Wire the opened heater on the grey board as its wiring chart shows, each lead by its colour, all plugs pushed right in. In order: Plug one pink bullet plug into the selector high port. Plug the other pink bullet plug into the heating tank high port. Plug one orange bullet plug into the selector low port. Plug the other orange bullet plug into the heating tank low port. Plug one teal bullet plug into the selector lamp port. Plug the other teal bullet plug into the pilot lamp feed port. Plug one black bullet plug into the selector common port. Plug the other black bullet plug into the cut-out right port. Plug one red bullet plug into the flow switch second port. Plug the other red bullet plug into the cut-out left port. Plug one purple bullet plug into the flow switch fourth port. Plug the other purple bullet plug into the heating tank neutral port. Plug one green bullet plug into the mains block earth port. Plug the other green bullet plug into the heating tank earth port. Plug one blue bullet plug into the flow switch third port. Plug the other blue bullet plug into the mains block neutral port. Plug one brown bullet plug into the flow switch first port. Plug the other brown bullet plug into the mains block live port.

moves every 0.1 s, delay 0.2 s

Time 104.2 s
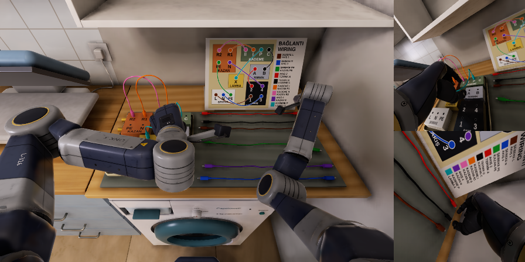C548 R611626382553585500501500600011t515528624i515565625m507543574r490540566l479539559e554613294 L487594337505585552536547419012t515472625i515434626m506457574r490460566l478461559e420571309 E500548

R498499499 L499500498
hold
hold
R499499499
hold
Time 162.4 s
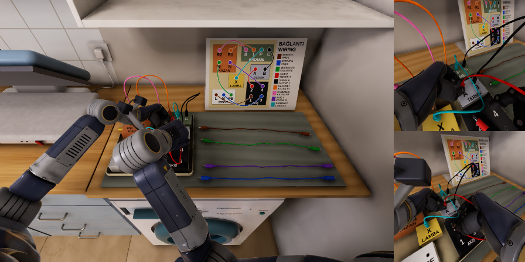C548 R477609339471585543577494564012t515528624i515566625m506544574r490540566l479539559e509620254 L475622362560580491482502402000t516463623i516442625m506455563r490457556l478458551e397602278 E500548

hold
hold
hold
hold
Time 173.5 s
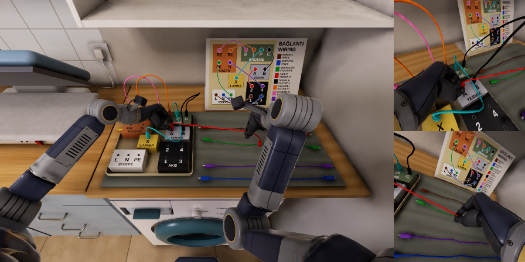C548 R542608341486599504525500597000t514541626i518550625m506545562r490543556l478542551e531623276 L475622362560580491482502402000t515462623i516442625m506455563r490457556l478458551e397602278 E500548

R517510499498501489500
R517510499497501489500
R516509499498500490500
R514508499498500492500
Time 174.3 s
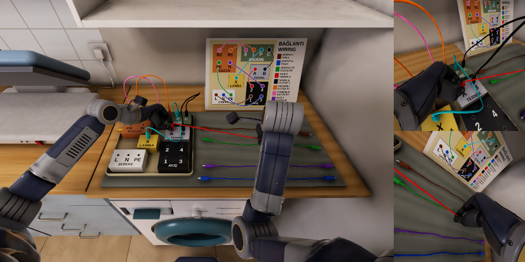C548 R553616340513599497525500597000t515541626i518550625m506545562r490543556l478542551e536626272 L475621362560580491482502402000t515462623i516442625m506455563r490457556l478458551e397602278 E500548

hold
hold
hold
hold
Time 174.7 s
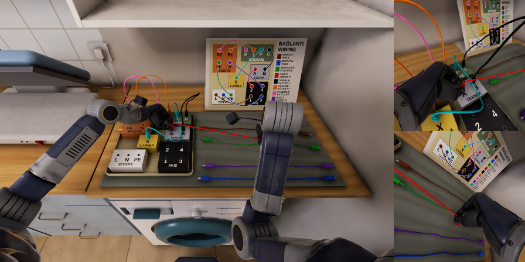C548 R553616341514599497525499597000t515541626i518550625m506545562r490543556l478542551e536627272 L476621362560580491482502402000t515462623i516442625m506455563r490457556l478458551e397602278 E500548

Lt503474487
R500502499500501500500
R496507499499501499500
R492512499499500498500
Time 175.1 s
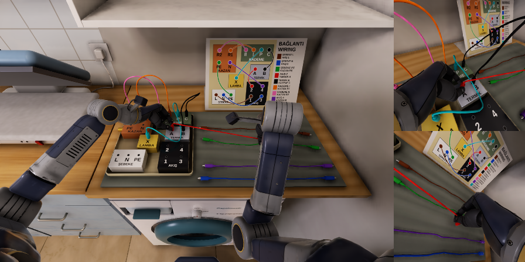C548 R553615341514599497525499597000t515541626i518550625m506545562r490543556l478542551e536627272 L475621362560580491482502402000t515462623i516442625m506455563r490457556l478458551e397602278 E500548

R490513499500500497500
R490513500500500497500
R491515500499500496500
R493516500499500496500
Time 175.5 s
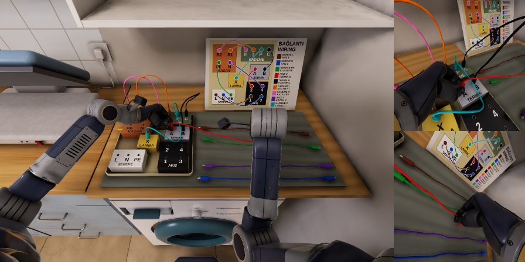C548 R551620341517598496526500597000t515541626i518550625m506545562r490543556l478542551e536628268 L475622362560580491482502402000t516462623i516442625m506455563r490457556l478458551e397602278 E500548

R495516500499500497500
R498516499499500497500
R499515499500500497500
R499511499500500498500
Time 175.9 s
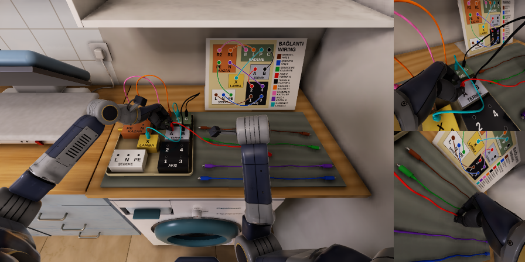C548 R547627341523597494526500597000t515541626i518550625m506545562r490543556l478542551e537630264 L475622362560580491482502402000t516462623i516442625m506455563r490457556l478458551e397602278 E500548

R499505499
hold
hold
hold
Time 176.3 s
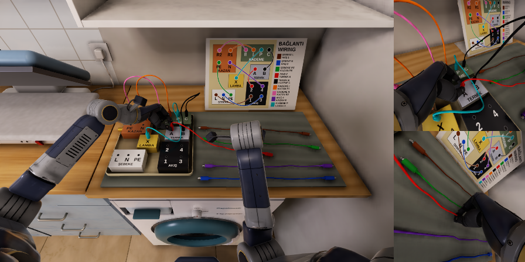C548 R547632341526596494526500597000t515541626i518550625m506545562r490543556l478542551e539632261 L475622362560580491482502402000t516462623i516442625m506455563r490457556l478458551e397602278 E500548

hold
hold
Rt501508497i501494497m500500502r500499501l500500501
Rt501497499i499505500m500498507r500498505l501498505
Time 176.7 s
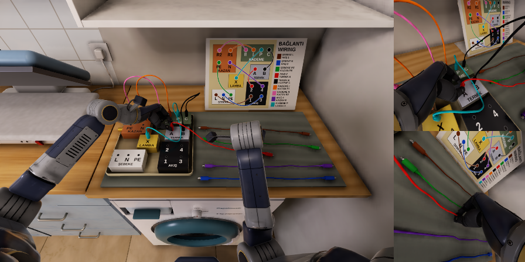C548 R547632341526596494526500597000t515541626i518550625m506545562r490543556l478542551e539632261 L475622362560580491482502402000t516462623i516442625m506455563r490457556l478458551e397602278 E500548

Rt501491498i498515501m500499507r500499506
Rt500488499m500500506r500499505l501498507
Rt500489499i497518500m500500506
Rt500494500i499506499m500500502r500500502
Rt500498500m500500502r500500502
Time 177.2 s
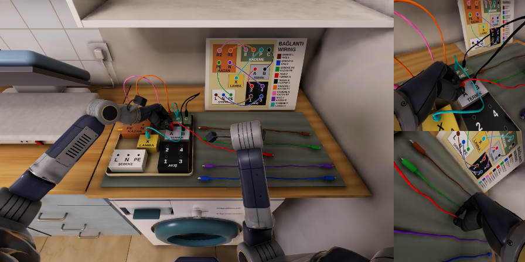C548 R547632341526596494526500597003t515534624i516560626m506544570r490542562l479539556e539632261 L475622362560580491482502402000t516462623i516442625m506455563r490457556l478458551e397602278 E500548

Rm500500502r500500502l500500501
Rm500500502
R501499499500500499500r500499501
R503493499499500497500r500499501
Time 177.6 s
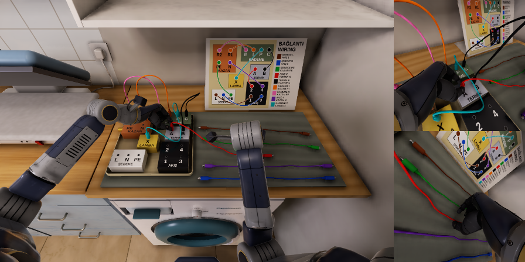C548 R547632341526596494526500597012t515528624i515566625m506544573r490541564l479539559e539632261 L475622362560580491482502402000t516462623i516442625m506455563r490457556l478458551e397602278 E500548

R505487499499499495500
R510486499499498493500r500500501
R516488498498496491500
R521492498498494489500
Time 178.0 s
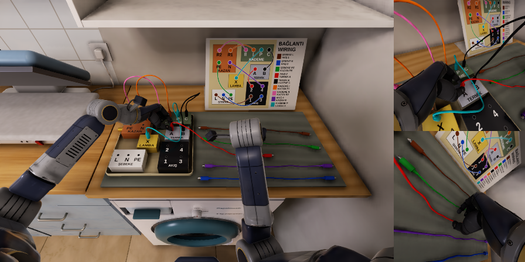C548 R548630341529595493525500597012t515528624i515566625m506544574r490540565l478539560e538631262 L475622362560580491482502402000t516462623i516442625m506455563r490457556l478458551e397602278 E500548

R523496498498494489500
R521498497498494490500
R517498498499495492500
R510499498499497495500
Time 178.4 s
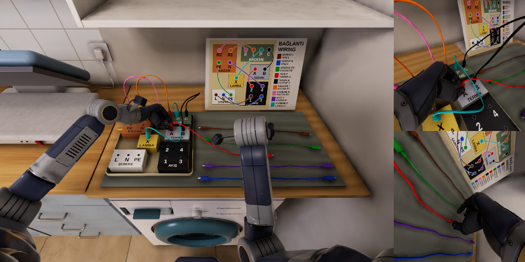C548 R557625340545589493517499598012t515528624i515566625m506544574r490541566l478539560e540631263 L475622362560580491482502402000t516462623i516442625m506455563r490457556l478458551e397602278 E500548

Lt502475489
hold
hold
hold
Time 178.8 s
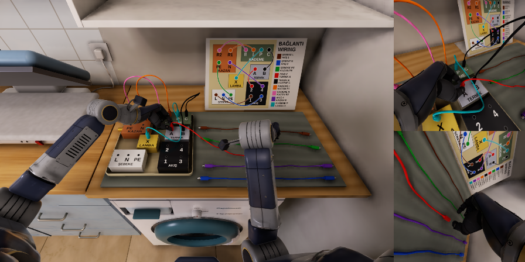C548 R562624340552585494512500599012t515528624i515566625m506544574r490541566l478539560e541632262 L475622362560580491482502402000t516462623i516442625m506455563r490457556l478458551e397602278 E500548

hold
hold
hold
R500504499500497496500
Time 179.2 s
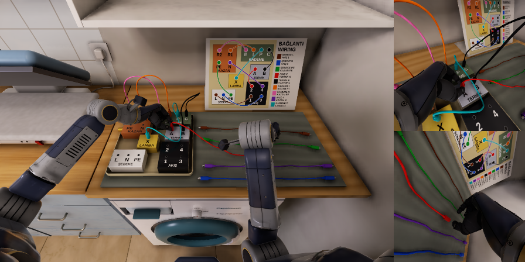C548 R562624340552585494512500599012t515528624i515566625m506544574r490541566l478539560e541632262 L475622362560580491482502402000t515463623i516443625m506455563r490457556l478458551e397602278 E500548

R499509498500494492500
R498512496499493490500
R498513495499493488500
R499514496500494487500
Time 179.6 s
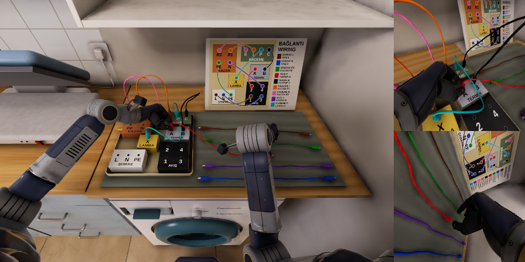C548 R562626340558582496508499600012t515528624i515566625m506544574r490541566l478539560e543633258 L475622362560580491482502402000t515463623i516443625m506455563r490457556l478458551e397602278 E500548

R499515498500495487500
R499514499500498488500
R499512499500500490500
R500506499
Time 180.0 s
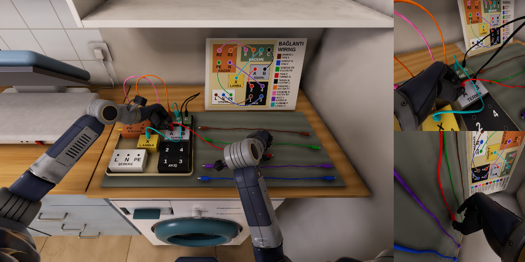C548 R561632339573569501498500600012t515528624i515566625m506544574r490541566l478539560e547635250 L475622362560580491482502402000t515463623i516443625m506455563r490457556l478458551e397602278 E500548

R501502498500500499500
R501502499
R501502499t501500500i500499500
hold
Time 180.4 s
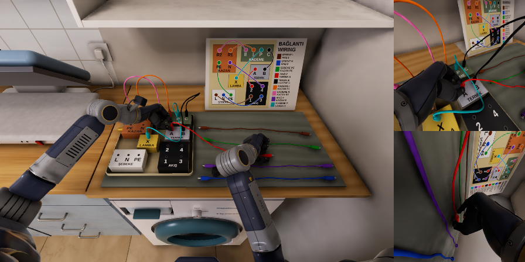C548 R561635339579562502498500600012t514528624i515566625m506544574r490541566l478539560e548635248 L475622362560580491482502402000t515463623i516443625m506455563r490457556l478458551e397602278 E500548

Rt501504500i500495500
Rt501505500
Ri501494500
Rt501505500i501492499
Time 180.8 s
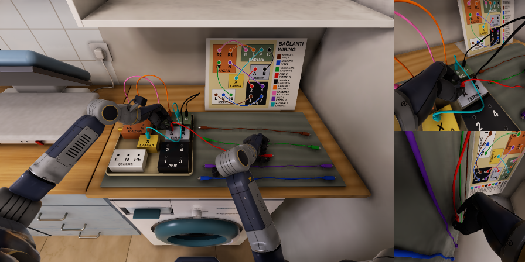C548 R561635339579561502498499600011t514529624i515565626m506544574r490541566l478539560e548635248 L475622362560580491482502402000t515463623i516443625m506455563r490457556l478458551e397602278 E500548

Rt501505500i501492499
Ri501491499
Rt501505500i502491499
Rt501505500i502490499
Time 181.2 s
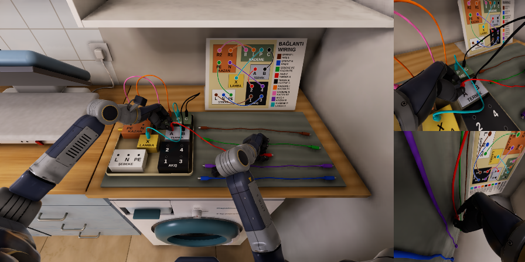C548 R561634339579561502498499600005t514534625i515563627m506544574r490541566l478539560e548635248 L475622362560580491482502402000t515463623i516443625m506455563r490457556l478458551e397602278 E500548

Rt501505500i502489499
Rt501504498i502489497
Rt501514495i503480493m500500498r500500498l501500498
Rt503523490i505472487m500500497r500500497l501500497
